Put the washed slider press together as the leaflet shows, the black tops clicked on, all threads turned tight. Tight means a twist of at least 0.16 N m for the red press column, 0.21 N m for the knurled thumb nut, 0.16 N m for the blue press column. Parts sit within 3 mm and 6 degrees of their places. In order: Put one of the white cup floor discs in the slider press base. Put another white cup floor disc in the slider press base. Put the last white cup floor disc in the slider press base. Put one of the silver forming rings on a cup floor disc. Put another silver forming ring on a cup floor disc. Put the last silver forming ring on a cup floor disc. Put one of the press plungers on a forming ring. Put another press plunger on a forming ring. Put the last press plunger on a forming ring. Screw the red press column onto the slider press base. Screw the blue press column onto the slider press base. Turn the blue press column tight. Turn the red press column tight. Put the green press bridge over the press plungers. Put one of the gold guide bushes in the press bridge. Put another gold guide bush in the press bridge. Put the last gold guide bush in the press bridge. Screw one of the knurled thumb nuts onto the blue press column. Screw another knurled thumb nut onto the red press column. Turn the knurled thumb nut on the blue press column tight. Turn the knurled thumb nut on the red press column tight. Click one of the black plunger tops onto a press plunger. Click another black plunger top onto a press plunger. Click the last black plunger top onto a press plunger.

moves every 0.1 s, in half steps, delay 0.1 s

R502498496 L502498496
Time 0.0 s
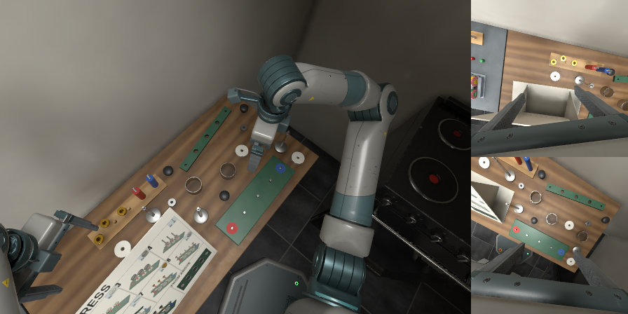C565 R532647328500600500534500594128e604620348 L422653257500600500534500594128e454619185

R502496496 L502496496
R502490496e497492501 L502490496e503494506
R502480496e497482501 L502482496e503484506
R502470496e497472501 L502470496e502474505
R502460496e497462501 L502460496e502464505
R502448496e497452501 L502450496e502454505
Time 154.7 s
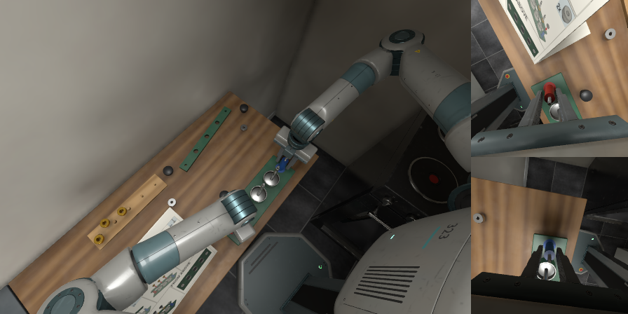C565 R563701340500600500584500445035e629611388 L516701282500600500437500577035e450619230

R502498499500346500500 L502500499501346502500
R502498499500348500500 L501500497501346502500e517556474
R502498499499348498500 L499498498500346500500
R501496497500348500500e467454503 L501498497500346500500
R501496497500346500500 L501498497500346500500
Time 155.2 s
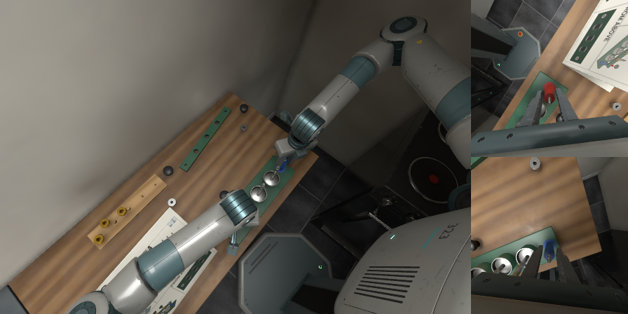C565 R563701340499600500590500543035e625603390 L516701282500600500401500486035e453631225

R501498497500346500500 L501500497501346502500
R502498499500346500500 L501500497501348502500e529558478
R502498499500348500500e465452500 L502500499501348502500
R500498500500376500500 L502498499500376500500
R499498498500420500500 L501498497500420500500
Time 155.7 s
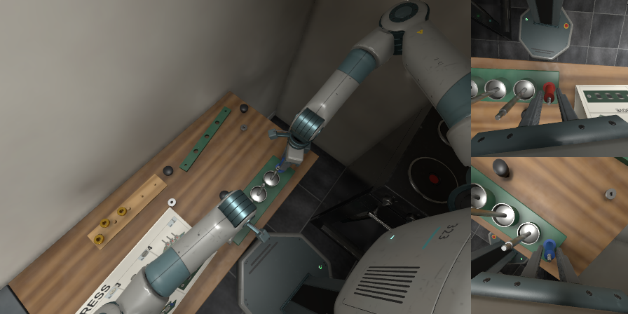C565 R563701340500600500510500600035e620595390 L516701282500600500461500408035e458642220

L501500497
R501498497502486499465 L501500497498486501465
hold
hold
R502498499500500500500
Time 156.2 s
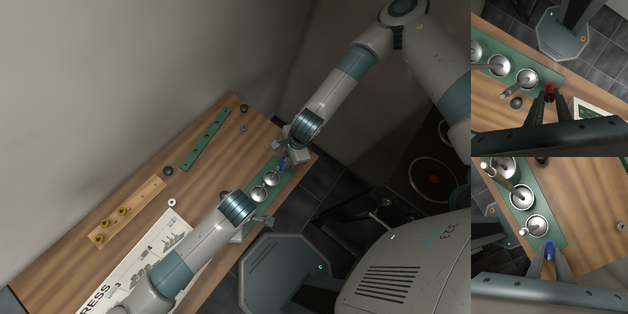C565 R563701340500600500475500597024e617591390 L516701282500600500496500400024e461646218

hold
R502498499500528500500 L501498497500526500500
R502498499500570500500 L501498497500568500500
R502498499500612500500e523534500 L501498497500606500500
R502498499500636500500 L501498497500630500500
R502498499500646500500 L501498497500638500500
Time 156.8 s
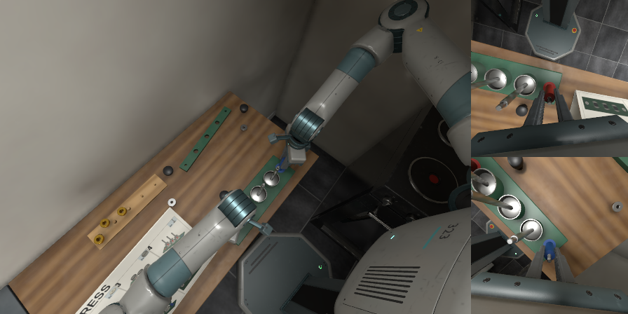C565 R563701340500600500511500599024e619594390 L516701282500600500462500408024e459643220

R502498499500650500500e526542496 L501498497500642500500e470442525
R502498499500650500500 L501498497500642500500
R502498499500650500500 L501498497500642500500
R501498497500650500500 L501498497500642500500
R501498497500650500500e519540493 L501498497500642500500e479444524
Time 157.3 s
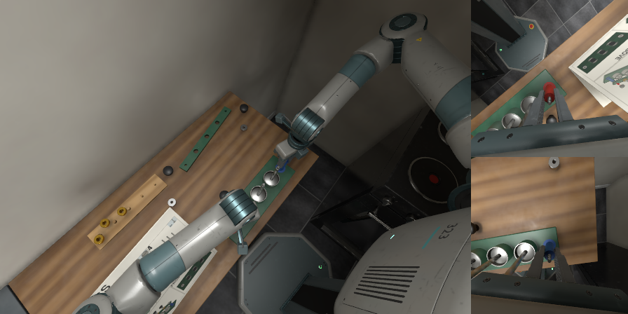C565 R563701340500600500589500545024e624602390 L516701282500600500403500477024e454633224

R501498497500652500500 L501498497500642500500
R501498497500652500500 L501498497500642500500
R501498497500652500500 L501498497500642500500e483442526
R501498497500650500500e518538492 L501498497500642500500
R501498497500650500500 L501498497500642500500
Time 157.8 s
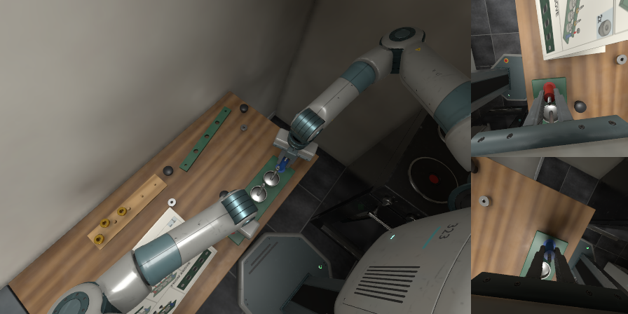C565 R563701340500600500585500448024e629611388 L516701282500600500425500566024e451622229

R501498497500650500500 L499498498500642500500
R501498497500650500500e514536489 L499498498500642500500
R501498497500650500500 L499498498500642500500
R501498497500650500500 L499498498500642500500e495440531
R501498497500650500500 L499498498500642500500
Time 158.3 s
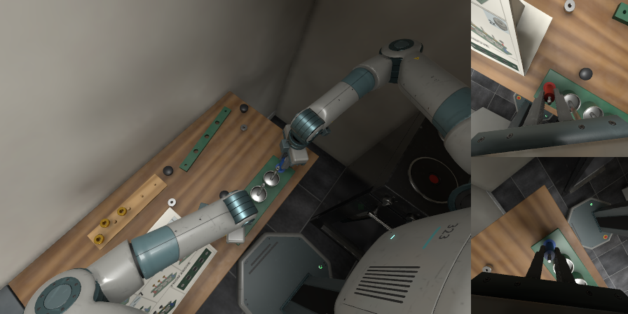C565 R563701340500600500502500400024e632618386 L516701282500600500510500599024e449612235

R501498497500650500500 L499498498500642500500
R501498497500650500500e513536487 L499498498500642500500e503438536
R499498498500652500500 L499498498500642500500
R499498498500652500500 L499498498500644500500
R499498498500650500500 L499498498500644500500
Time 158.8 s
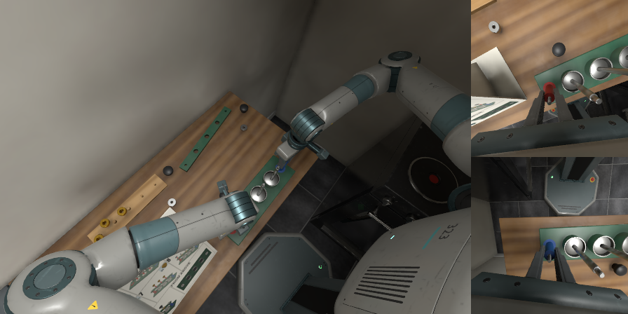C565 R563701340500600500417500445024e635625383 L516701282500600500587500549024e449601241

R500498500500650500500e513536483 L499498498500642500500e513438541
R500498500500650500500 L499498498500642500500
R500498500500652500500 L501498497500642500500
R501498497500626500500 L501498497500618500500
R501498497500582500500 L501498497500578500500
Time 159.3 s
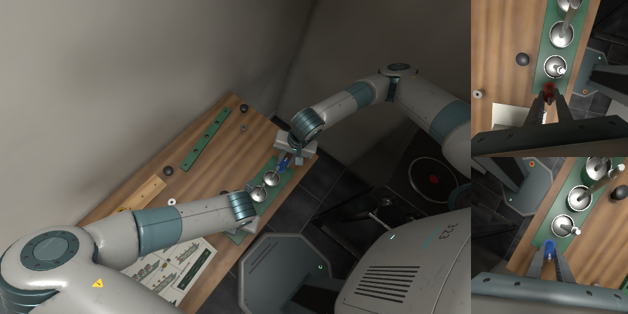C565 R563701340500600499408500540025e638633380 L516701282500600500591499459025e451590249

hold
hold
hold
hold
L501498497500506500500
L501498497500522500500
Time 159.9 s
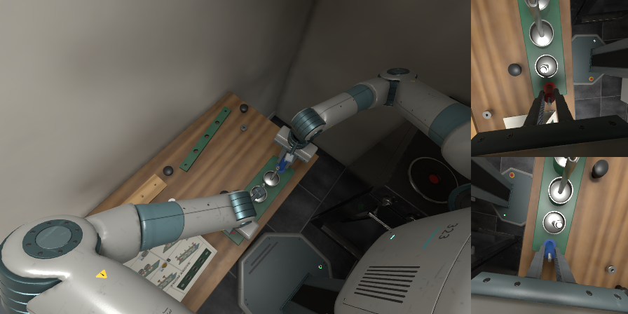C565 R563701340500600499421500561024e639636378 L516701282500600500579500438024e453586252

L501498497500538500500e510478517
L501498497500536500500
hold
hold
hold
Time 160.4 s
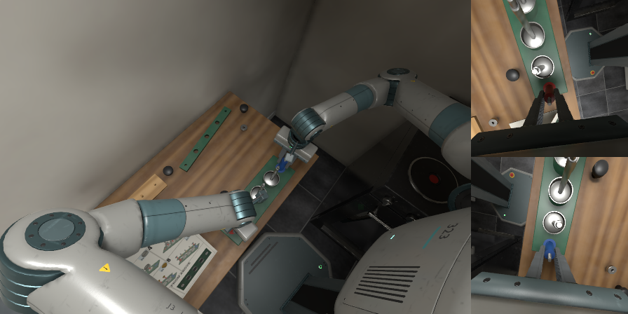C565 R563701340500600499421500561024e639636378 L516701282500600500568500427024e454583254

hold
R500498496500502500515 L501498497500504500515
hold
hold
hold
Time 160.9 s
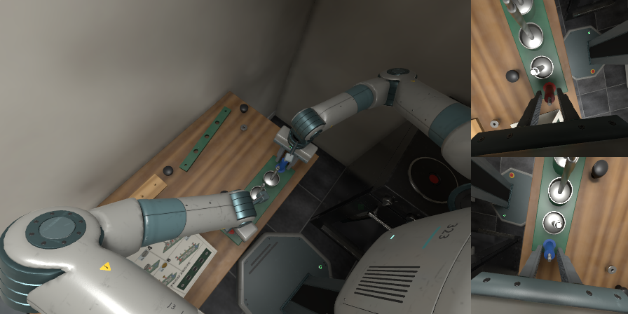C565 R563701340500600499421500562039e639636378 L516701282500600500567500425039e454583254

hold
hold
R502480499500494500500 L501480497500490500500
R502460499500488500500e491476512 L499460498500480500500
R500436500502480499500e484462521 L499434498502468499500
R499420498502476499500 L501418497502462499500
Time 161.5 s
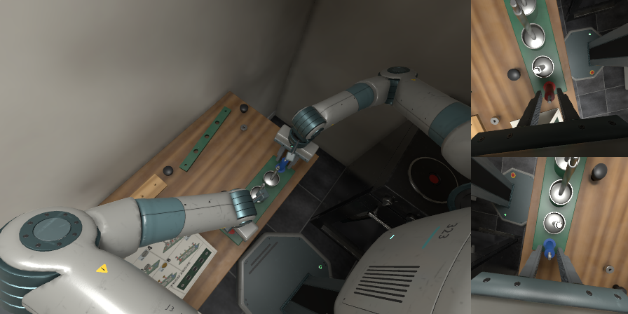C565 R563698340500600499419500559039e639635379 L516698282500600500570500429039e454581254

R496408498500472500500 L501404497500454500500
R486404504500472500503 L500394496500448500500
R456418519 L498378497500438500500e496410463
R419440536500492500503 L495364496500430500500
R389474547500506500500 L486354497500420500500
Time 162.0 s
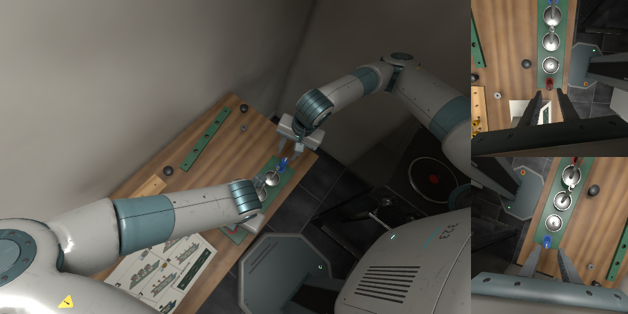C565 R560682342500600500411500545045e634626383 L515678282500600501590500456039e452569247

R372504555500514500503 L474350495499412498500
R369526557502520499500e401506486 L456354493499404498500e497396404
R368540560502520499500e401508482 L441362491499396498503e497404393
R370546559 L418380488500390500500e494422380
R370550559501506502505 L397400487500388500500e491448375
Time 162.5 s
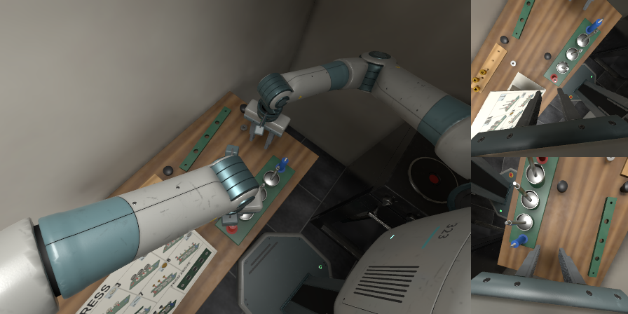C565 R535683353501600499415501553048e616625382 L508650281500600501599500517042e451548232

R368550560502498503500 L375428486500392500500e487476375
R368550560 L361454485499396498500e484496384
R368552560504494502500 L353478483499402498500e485512400
R371554560504496502505 L350492482498406501504
R372560559504494502500 L350500482498410501500
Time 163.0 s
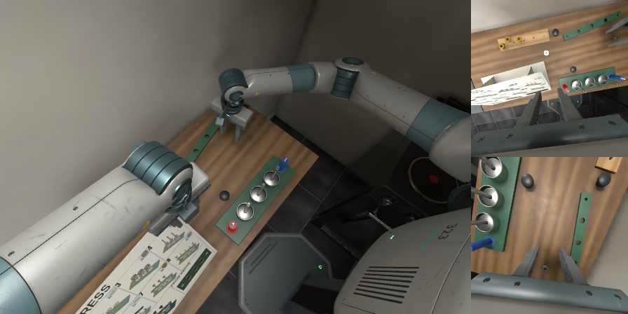C565 R510693364501600498415502553058e596626376 L483639279501600501564499577042e449542208

R384566555 L350504482499412503500e482548434
R412566543 L350504482499412503500e483550445
R441560530 L348504483499412503500e486544457
R469542518504498502500 L348504483499412503500e490534471
L352504486499412503504e488542479
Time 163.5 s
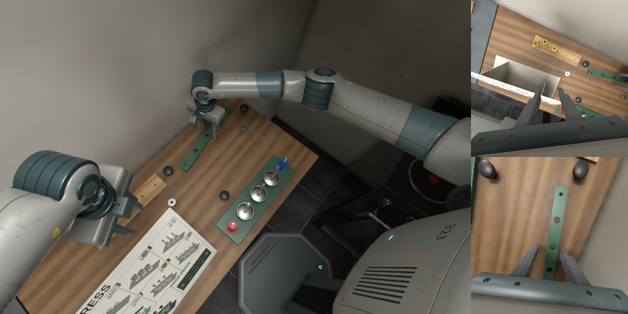C565 R490705373501600499414502551058e576627365 L453640276501600500509500600046e446550194

L354512485499412503500e487546489
L355526486499414503500e487544505
L365550487499420503500
L377576489499428503500
L399602490499440503500
